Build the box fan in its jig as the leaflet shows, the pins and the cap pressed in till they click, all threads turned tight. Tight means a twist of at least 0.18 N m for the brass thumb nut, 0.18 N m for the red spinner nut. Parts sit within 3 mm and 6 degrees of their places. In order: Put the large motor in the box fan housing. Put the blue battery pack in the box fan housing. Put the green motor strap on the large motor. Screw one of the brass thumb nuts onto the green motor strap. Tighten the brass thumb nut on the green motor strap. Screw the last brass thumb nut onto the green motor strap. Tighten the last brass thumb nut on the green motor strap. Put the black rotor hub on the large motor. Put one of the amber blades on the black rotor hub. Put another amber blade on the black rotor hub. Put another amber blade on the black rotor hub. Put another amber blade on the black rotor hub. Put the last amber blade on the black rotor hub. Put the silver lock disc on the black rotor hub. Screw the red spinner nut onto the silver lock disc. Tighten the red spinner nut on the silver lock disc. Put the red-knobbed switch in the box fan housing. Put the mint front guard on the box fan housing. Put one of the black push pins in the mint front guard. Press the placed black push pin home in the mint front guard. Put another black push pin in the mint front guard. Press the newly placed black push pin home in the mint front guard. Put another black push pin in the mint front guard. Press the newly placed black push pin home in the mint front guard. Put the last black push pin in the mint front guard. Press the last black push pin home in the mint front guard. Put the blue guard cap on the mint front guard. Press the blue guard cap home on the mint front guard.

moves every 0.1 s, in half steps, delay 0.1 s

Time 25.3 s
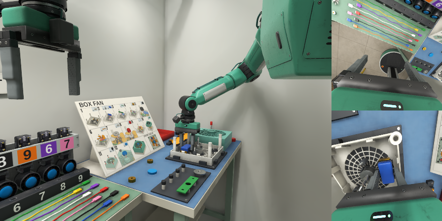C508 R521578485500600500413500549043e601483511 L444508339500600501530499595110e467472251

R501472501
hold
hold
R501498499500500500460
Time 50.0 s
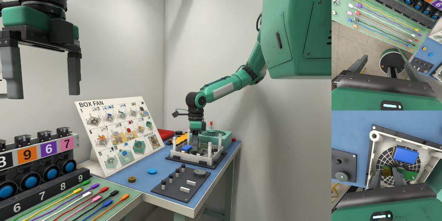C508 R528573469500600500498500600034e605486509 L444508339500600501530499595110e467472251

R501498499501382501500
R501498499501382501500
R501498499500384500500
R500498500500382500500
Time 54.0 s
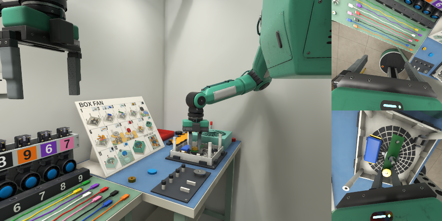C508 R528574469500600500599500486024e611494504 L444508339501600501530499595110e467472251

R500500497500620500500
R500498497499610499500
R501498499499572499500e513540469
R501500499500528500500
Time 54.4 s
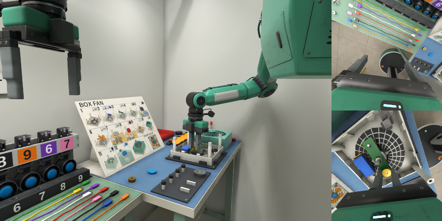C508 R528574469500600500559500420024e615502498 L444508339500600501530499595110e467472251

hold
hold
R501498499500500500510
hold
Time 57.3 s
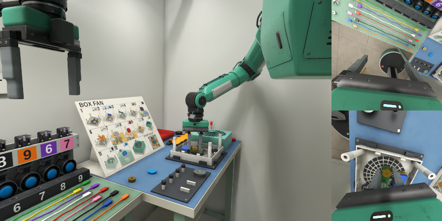C508 R528574469500600500400500500034e602481512 L444508339500600501530499595110e467472251

R501498499500380500500
R501498499500382500500
R501498499500382500500
R501498499500388503466
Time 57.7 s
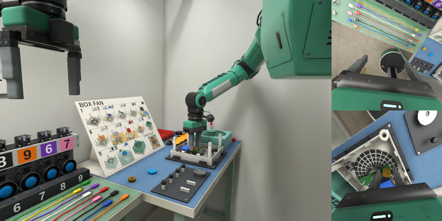C508 R528574469501600500434500425034e600479513 L444508339500600501530499595110e467472251

R501498499499428501500
R501498499500472500500
hold
R501498499500508500500
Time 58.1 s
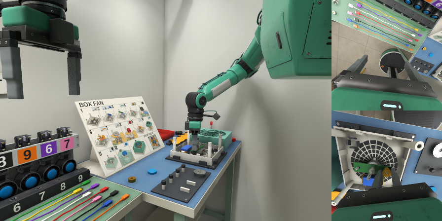C508 R528574469500600500482500402024e599478513 L444508339500600501530499595110e467472251

R501498499500548500500
R501498499500590500500
R501498499500614500500e500506497
R501498499500618500500
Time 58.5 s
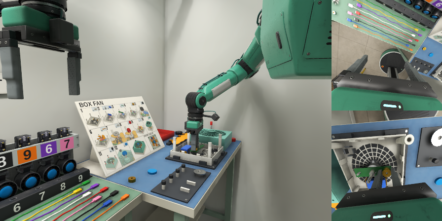C508 R528574469500600500451500413024e600479513 L444508339500600501530499595110e467472251

R501498499500620500500
R501498499499620499500
R501498499499620499500
R501498499499620499500
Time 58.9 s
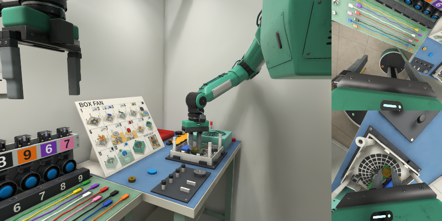C508 R528574469500600500402500478024e601480512 L444508339500600501530499595110e467472251

R501498499501620499500
R501498499500620497500
R501498499499618499500
R501498499499618499500
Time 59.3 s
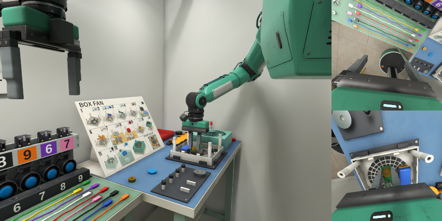C508 R528574469500600500420500560024e603483511 L444508339500600501530499595110e467472251

R501498499499620499500
R501500499499620499500
R501500499499618499500
R501500499499620499500
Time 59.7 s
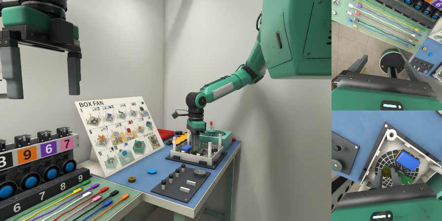C508 R528574469500600500491500600024e605486509 L444508339500600501530499595110e467472251

R501500499499620499500
R503500497500620500500
R503500497500620500500
R501500499500620500500e511522485
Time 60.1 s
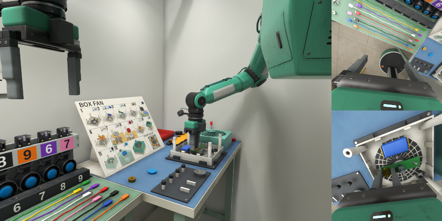C508 R528574469500600500569500572024e608490507 L444508339500600501530499595110e467472251

R501500499500620500500
R500500497500618500500
R500500497499620499500
R500500497499620499500
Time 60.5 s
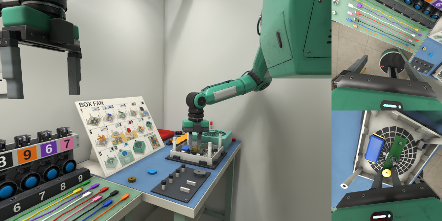C508 R528574469500600500600500495024e611495503 L444508339500600501530499595110e467472251

R500500497500620500500
R500500497500610500500e525560450
R500500497500572500500e519552456
hold
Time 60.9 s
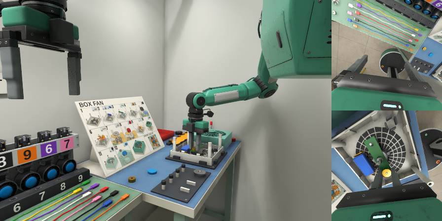C508 R528574469500600500564500423024e616504496 L444508339500600501530499595110e467472251

hold
hold
R501498499500500500510
hold
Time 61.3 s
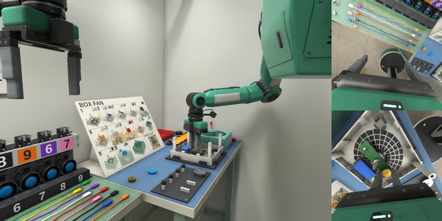C508 R528574469500600500553500415024e617507493 L444508339500600501530499595110e467472251

hold
hold
R501498499500474500500
R501500499500430500500
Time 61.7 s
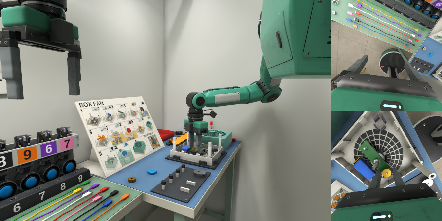C508 R528574469500600500554500416034e617507493 L444508339500600501530499595110e467472251

R501500499500396500500
R501498499499384501500
R501496499499382501500
R503498500500382503500
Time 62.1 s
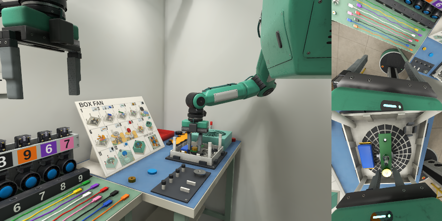C508 R528574469500600500596500473034e614501499 L444508339500600501530499595110e467472251

R503498500501382501500
R501498499500382500500
R501498499500382500500
R501498499500384500500
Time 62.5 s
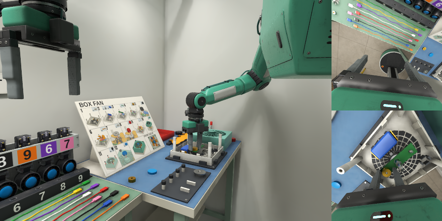C508 R528574469500600500584500554034e610493504 L444508339500600501530499595110e467472251

R501498499500382500500
R501498499500382500500
R501498499499382501500
R501498499499382501500
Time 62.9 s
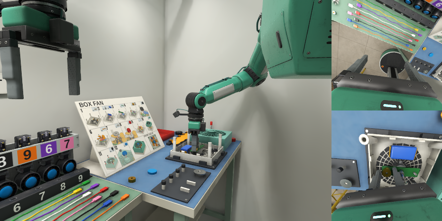C508 R528574469500600500516500599034e607489508 L444508339500600501530499595110e467472251

R500498500501382501500
R500498500501384501500
R501498499500384500500
R501498499500382500500
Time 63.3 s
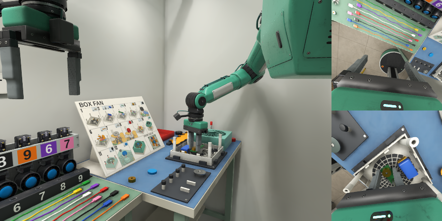C508 R528574469500600500437500578034e604485510 L444508339500600501530499595110e467472251

R501498499501382501500
R501498499500382503500
R501498499499382501500
R501498499500382500500
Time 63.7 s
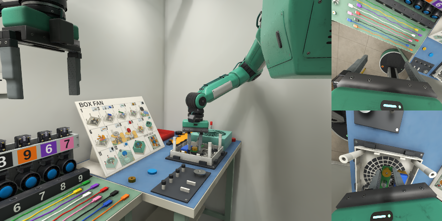C508 R528574469500600500400500504034e602482511 L444508339500600501530499595110e467472251

R501498499501382501500
R501498499501382501500
R501498499500382500500
R500498497500382500500
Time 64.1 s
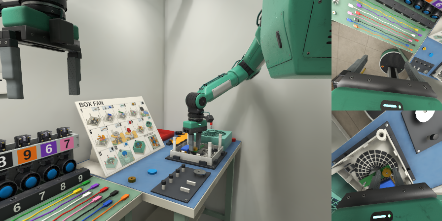C508 R528574469500600500431500428034e601480512 L444508339500600501530499595110e467472251

R501498499500408500466
R501498499500454500500
hold
R501498499
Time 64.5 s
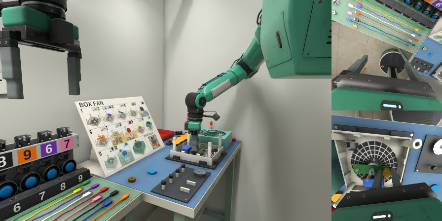C508 R528574469501600500476500403024e599479513 L444508339500600501530499595110e467472251

R501498499500524500500
R501498499500570500500
R501498499500606500500
R501498499500618500500
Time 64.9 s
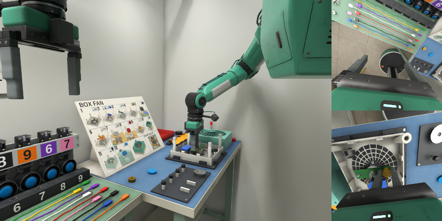C508 R528574469501600500447500415024e600479512 L444508339500600501530499595110e467472251

R501498499500620500500
R501498499500618500500
R501498499500620500500
R501498499500620500500e504510496
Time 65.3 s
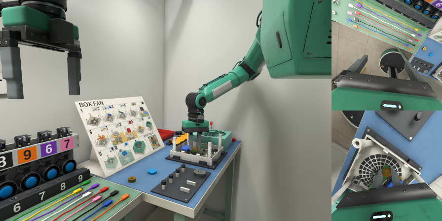C508 R528574469500600500401500484024e602481511 L444508339500600501530499595110e467472251

R501498499500620500500
R501498499499618499500
R501498499499618499500
R501498499499620499500
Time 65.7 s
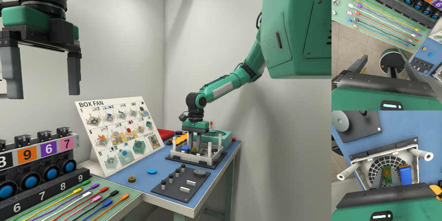C508 R528574469500600500423500564024e603484510 L444508339500600501530499595110e467472251

R501498499499620499500
R501498499499618499500
R501498499499618499500
R501498499499620499500
